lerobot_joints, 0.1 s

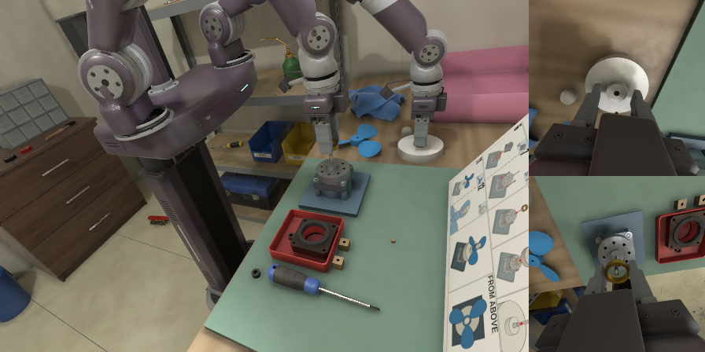R joints -27 29 23 102 -1 25 28, 398 -22 161, 1 0 -100, -2 -100 0, 38. L joints 1 65 19 55 0 41 -2, 570 199 50, -1 0 -100, -1 -100 0, 49. Torso joints 803. Base. Camera 584 -545 497, -49 66 -57, 87 43 -24
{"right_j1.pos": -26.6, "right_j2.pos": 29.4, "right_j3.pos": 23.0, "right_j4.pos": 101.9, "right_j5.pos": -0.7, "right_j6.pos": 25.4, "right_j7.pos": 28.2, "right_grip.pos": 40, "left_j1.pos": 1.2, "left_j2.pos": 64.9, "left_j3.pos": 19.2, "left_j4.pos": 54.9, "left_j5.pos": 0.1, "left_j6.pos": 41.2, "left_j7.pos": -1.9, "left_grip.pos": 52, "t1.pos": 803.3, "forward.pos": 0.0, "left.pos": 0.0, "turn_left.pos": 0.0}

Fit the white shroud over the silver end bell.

{"right_j1.pos": -27.9, "right_j2.pos": 29.6, "right_j3.pos": 27.1, "right_j4.pos": 103.6, "right_j5.pos": -8.6, "right_j6.pos": 15.3, "right_j7.pos": 37.1, "right_grip.pos": 30, "left_j1.pos": 1.1, "left_j2.pos": 65.9, "left_j3.pos": 19.5, "left_j4.pos": 54.5, "left_j5.pos": 0.1, "left_j6.pos": 40.1, "left_j7.pos": -1.9, "left_grip.pos": 52, "t1.pos": 803.4, "forward.pos": 0.0, "left.pos": 0.2, "turn_left.pos": 0.0}
